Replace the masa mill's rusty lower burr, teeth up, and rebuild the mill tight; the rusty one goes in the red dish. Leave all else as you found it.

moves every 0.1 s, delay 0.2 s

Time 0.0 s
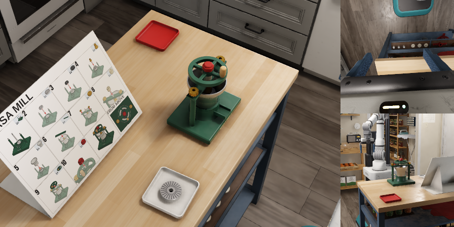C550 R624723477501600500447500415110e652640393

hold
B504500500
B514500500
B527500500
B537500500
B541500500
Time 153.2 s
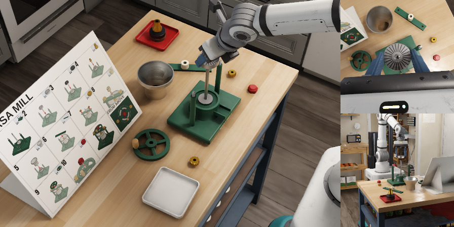C550 R529722484471586541581500558057e623640420

R500513500
R500512500
R501510500
R500508499
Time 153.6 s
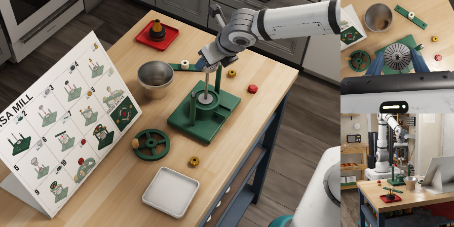C550 R529726484471586541581500558057e622640421

R500505500
hold
hold
hold
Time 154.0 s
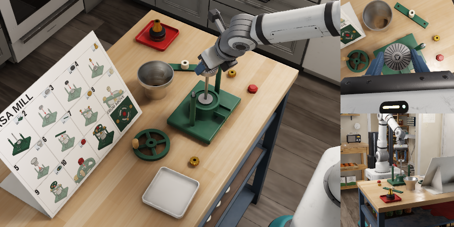C550 R529729484471586541581500558057e621640422

R500510500
R500522500
R500533500
R500536500
R500538500
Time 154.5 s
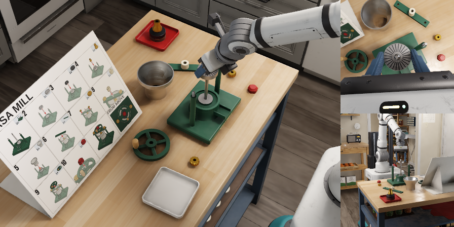C550 R529733484471586541581500558057e619640423

R500536500
R500532500
R500527500
R500520500
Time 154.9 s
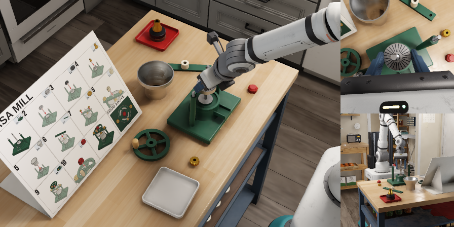C550 R529749484470586541581500558057e611641427

R500513500
R500507500
hold
hold
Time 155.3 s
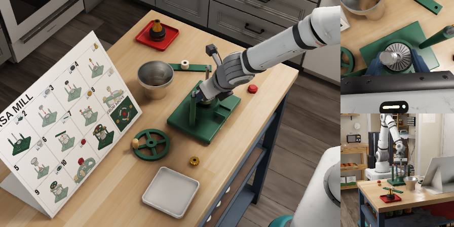C550 R529758484470586541581500558057e605643430

R500500500499500499515
hold
R500500500500500500500
hold
